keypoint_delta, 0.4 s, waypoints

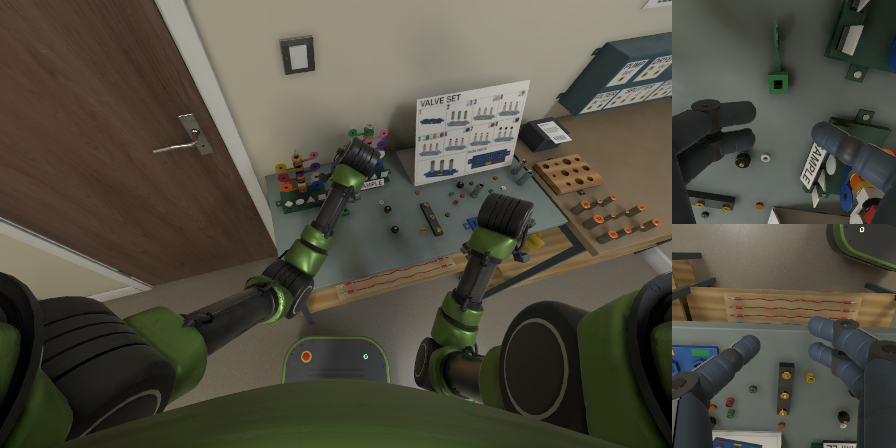R 389 637 285, 0 100 0, -92 0 -38, 38, tips 0 -28 145, 12 27 147, -12 27 147. L 28 661 496, 0 100 0, -37 0 93, 39, tips 0 28 129, 12 -28 131, -12 -28 131. Base. Head 0 60. Camera 1551, 0 87 50, 100 0 0

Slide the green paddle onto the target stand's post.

R500500500495500499504500502t500500500i500500500m500500500 L504607492494500498506501504t500500500i500500500m500500500 B500500500
